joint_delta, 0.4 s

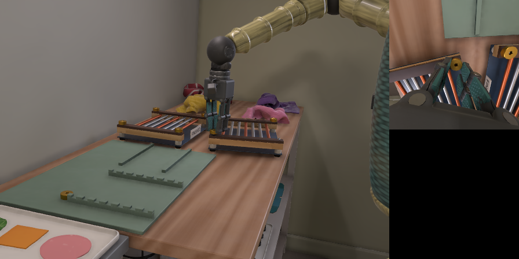R joints 116 49 51 117 -82 -66 -20, 650 -229 81, -1 0 -100, 99 -16 -1, 24. Torso joints 674. Base. Camera 147 862 366, 46 -86 -24, -88 -48 5

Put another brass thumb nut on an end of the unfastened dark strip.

R498500499501498503554491 B500500500
